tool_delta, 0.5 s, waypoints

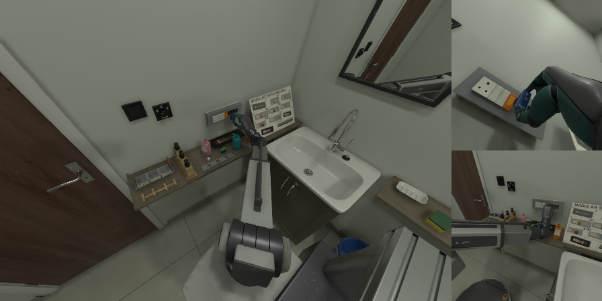R 53 555 820, -65 17 74, -10 -99 14, 20, tips 15 18 122, 15 72 123, 7 32 70, -8 29 64, -17 31 56. Base. Camera 770, 0 72 69, 100 0 0

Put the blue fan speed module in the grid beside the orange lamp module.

R491501521495497498486t502520495i503480496m500500500r500500499l501500501
